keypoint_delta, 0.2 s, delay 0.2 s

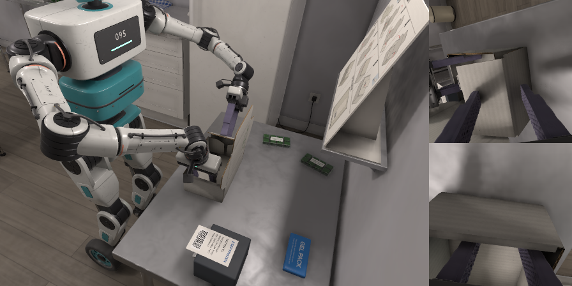R 3 723 672, 14 93 33, -92 0 38, 56. L 76 652 832, -24 63 -74, 25 77 58, 62. Base. Camera 741, 3 64 77, 100 -5 0

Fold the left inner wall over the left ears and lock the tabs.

R499515503504499499496499502 L481484446524526564519577546 B500500500
